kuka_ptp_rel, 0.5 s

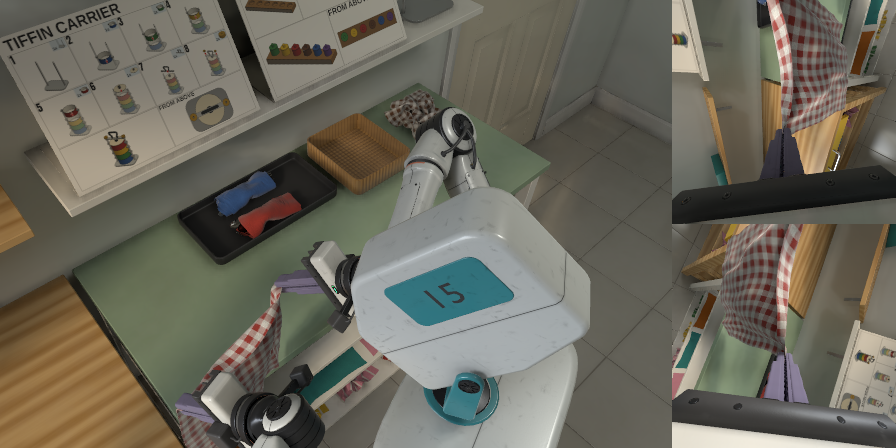R joints 129 33 -91 137 -103 94 15, 426 -102 1087, 79 -2 -62, 62 -2 79, 2. L joints 135 51 -98 143 -104 84 2, 433 166 1087, 79 -2 -62, -61 1 -79, 2. Torso joints 290. Base. Camera 41 410 1942, 32 -59 -74, -87 -49 0

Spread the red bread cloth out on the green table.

R: GRIP(0.0)
L: GRIP(0.0)
